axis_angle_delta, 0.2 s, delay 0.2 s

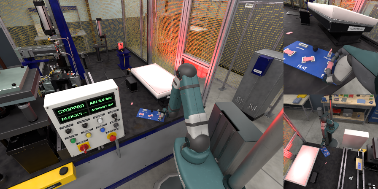R 157 -434 16, 43 -17 -89, -41 -91 -3, 17, tips 17 24 106, 17 68 108, 6 44 70. Base. Camera 357 414 871, -5 -81 -58, -100 7 -1

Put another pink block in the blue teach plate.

position: -0.2 -0.2 -0.3; rotation: -0.26 0.79 0.55 1.4; gripper: 1.6; thumb: 0.0 0.1 -0.1; index: 0.0 -0.2 -0.1; middle: 0.0 0.0 0.1
base: 0.0 0.0 0.0
